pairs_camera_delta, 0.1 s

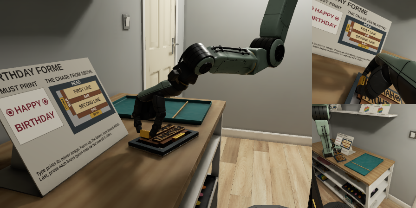R -30 77 864, -17 98 8, -80 -18 57, 18, tips 19 31 148, 20 81 150, 8 54 76, -13 52 67. Base. Camera 349, 0 -97 -24

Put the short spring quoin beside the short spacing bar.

position x=+0 y=+2 z=+0 rotation rx=+0.0 ry=+0.5 rz=+0.1 grip=-15 thumb thumb_x=+1 thumb_y=+10 thumb_z=-2 index index_x=+1 index_y=-10 index_z=-2 middle middle_x=+0 middle_y=-1 middle_z=+0 ring ring_x=+0 ring_y=+0 ring_z=+0 | base forward=+0 left=+0 turn_left=+0.0
